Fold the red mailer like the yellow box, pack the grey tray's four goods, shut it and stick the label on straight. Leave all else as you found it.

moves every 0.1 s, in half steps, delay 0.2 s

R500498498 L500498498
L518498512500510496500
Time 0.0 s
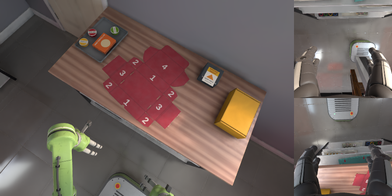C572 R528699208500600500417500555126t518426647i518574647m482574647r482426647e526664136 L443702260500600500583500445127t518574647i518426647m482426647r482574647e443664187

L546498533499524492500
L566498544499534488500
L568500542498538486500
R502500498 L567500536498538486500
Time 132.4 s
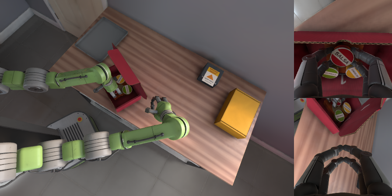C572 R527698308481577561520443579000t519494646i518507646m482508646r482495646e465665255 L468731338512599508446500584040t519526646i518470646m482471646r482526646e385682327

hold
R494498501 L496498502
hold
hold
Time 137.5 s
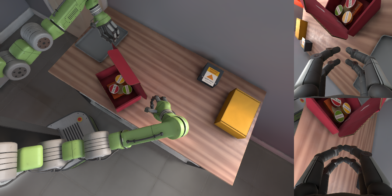C572 R527697309481577560520443580000t519494646i518507646m482508646r482495646e465666255 L467698403547577457419557514013t518514647i518486647m482486647r482514647e387663372

R478500521e495506507 L507498471t500494500i500505500m500505500r500494500e507516489
R476498519500502502500e489510509 L505498471498498502500t500495500i500505500m500505500r500494500e507518489
R468498506499510508500r500504499 L490498471493490507500t500495500i500505500m500505500r500495500
R458502489496520517500 L472502467487480512500i500505500m500505500
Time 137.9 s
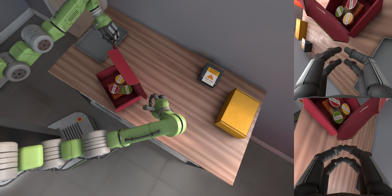C572 R524697312481577561521443579000t519494646i518507646m482508646r482495646e462668256 L468697399547577457419557514002t518508647i518490647m482491647r482509647e387665369

R443502477493528521500r500505499 L456502457484474514500t500497499i500504498m500504498r500495498
R431504476493528523500t500504498i500495498m500495498r500506498 L453504445482472514500m500504498
R448502486496518517500t501504498i500496498m500496498 L467502460487482510500
R477500495t501502499i500499499m500497499r500503499 L488500481
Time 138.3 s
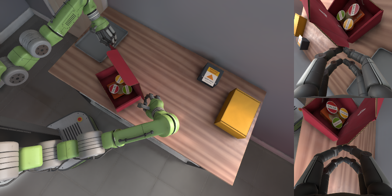C572 R515698310482578560539449577000t518493646i518506646m482508646r482495646e453672254 L462698392547577458414551497000t517507647i518493647m482493647r482506647e380668362

hold
Ri500498499r500504499 L504502500498500500500
Rt500503500m500496499
hold
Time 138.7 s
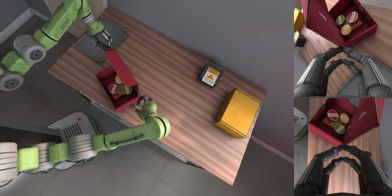C572 R511699309481577561546452575000t518493646i518507646m482508646r482495646e451672253 L460699388547577457413548491000t517506647i518493646m482493647r482506647e379669361

R490498499500502502500 L495498491500498500500
R472500501497514510500 L491500473493488507500e494514485
R452502504494524519500i500496499m500495498r500505498 L486502455486476514500e486524471
R443502509493530523500 L487502445480470517500e486530467
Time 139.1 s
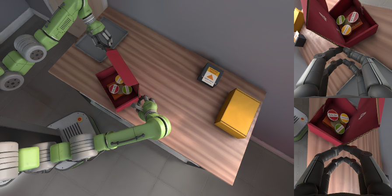C572 R510699309481577561547453575000t518494647i518507646m482508647r482495647e449673253 L459699388547577457412547489000t517506647i518493646m482493647r482506647e378670359

R446502517493530523500m500495499 L493502442480470517500i500503499
R453502524493526521500t501494500i500505500m500504500r500495500 L501500445484474514500t501504499i500496500m500497499r500503499
R462498523496518515500t500478501i500521501m500520501r500477501 L506498453487482510500t501517500i500484501m500484500r500517500
R480484500504500500500t500474500i500532500m500531500r500466500 L501494476496496502500t500522500i500476501m500475500r500525500
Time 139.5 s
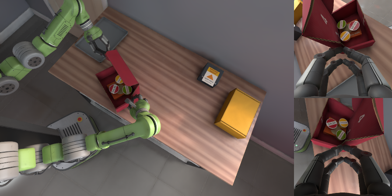C572 R499699311482577561568466564000t518494647i518507646m482508647r482495647e440675253 L457699377547577457412534465000t518506647i518493646m482493647r482506647e374674352

R503472475512486482500t500474499i500531500m500527499r500470499 L492486499505510495500t500522500i500477500m500478500r500523500
R534474464517478474500t500484499i500526499m500517499r500482499 L485480512509516491500i500481500m500486500
R554484467517476474500i500518498 L484480518509516491500i500486499
R568488478515474474500i500512499 L491484539505510493500i500490499
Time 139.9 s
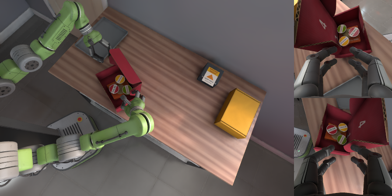C572 R497696310484576564566461564055t518465647i518536647m482536647r482464647e439675251 L457697373547577457413533464043t518530647i518472647m482471647r482529647e374673351

R568490494515476472500i500502500m500501500 L500492564
R562488511517478472500i500494501 L509494573502502500500
R549488524517478472500i500492501 L519496570i500503501
R530486533517478472500 L529494557i500506501
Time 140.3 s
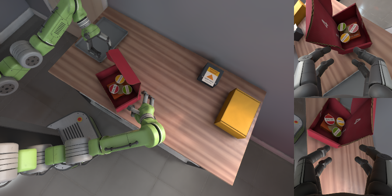C572 R511693307486571569545442568072t518460647i518548646m482540647r482460647e450674250 L457695383547577456412537471058t519533647i518460646m482467647r482533647e377669359

R513486537517478472500 L537494542i500507501
R498486536517478472500i500498500 L541494523
R490482533517478472500 L541494507
R482466534517476472500 L535496494
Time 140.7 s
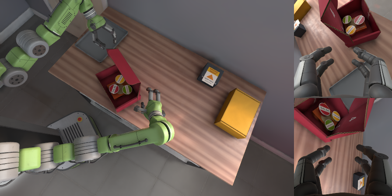C572 R518691314487565575521428566066t518460647i518542646m482540647r482460647e454675252 L464694394546577456412537472052t519533647i518465647m482467647r482533647e384665367

R478452537515478474500 L531496486
R485462526510486483500 L524496485
R493484509 L519496488
L511496493
